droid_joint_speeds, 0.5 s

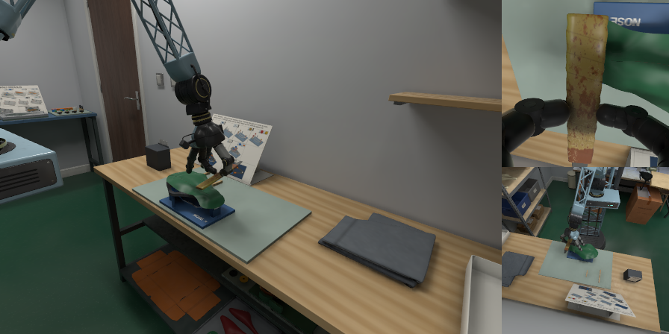R joints 5 31 -14 127 -16 11 -82, 581 -211 180, 14 -23 -96, 17 96 -20, 25, tips 0 -28 159, 30 126 155, 0 21 159, -30 120 161. Torso joints 583. Base. Camera -36 -726 514, 79 50 -36, 55 -84 4

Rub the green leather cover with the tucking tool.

[-0.60, 0.06, -0.39, 0.16, -0.30, -0.19, 0.62, 0.93, 0.000, 0.000, 0.000, 0.000, 0.000, 0.000, 0.000, 0.000, 0.000, 0.000, 0.000, 0.000, -0.002, 0.000, 0.000, 0.000]
